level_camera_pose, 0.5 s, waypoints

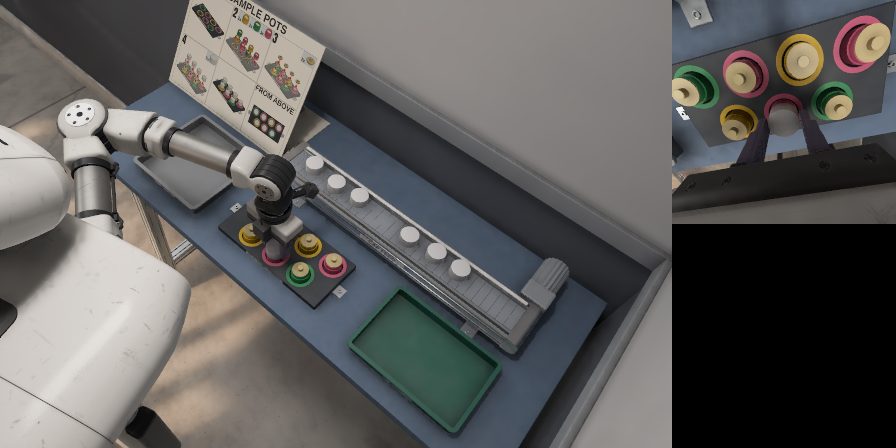R -55 951 595, 0 100 0, 75 0 -66, 42. Base. Camera 1004, 6 82 57, 100 -8 0
R486738399500600500575500434042 B500500500

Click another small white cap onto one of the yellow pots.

R486734399499600500575501434052
